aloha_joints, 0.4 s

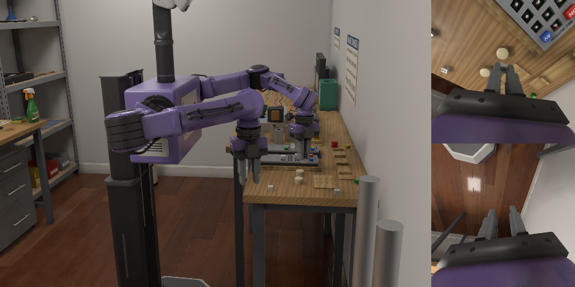R joints 152 81 38 131 66 111 -102, 374 -307 142, 0 0 -100, 92 38 0, 28. L joints 100 32 78 94 -52 -98 30, 520 99 81, 0 -1 -100, 87 49 0, 15. Torso joints 674. Base. Camera 524 -1441 589, -20 94 -29, 98 20 -3
[1.745, 0.556, 1.356, 1.632, -0.904, -1.717, 0.519, 0.16, 2.646, 1.407, 0.660, 2.285, 1.152, 1.945, -1.788, 0.30, 0.674, 0.000, 0.000, 0.000]

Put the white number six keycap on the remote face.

[1.691, 0.863, 1.405, 1.818, -0.953, -1.789, -0.044, 0.00, 2.651, 1.404, 0.663, 2.281, 1.155, 1.953, -1.793, 0.30, 0.672, 0.000, 0.000, 0.000]
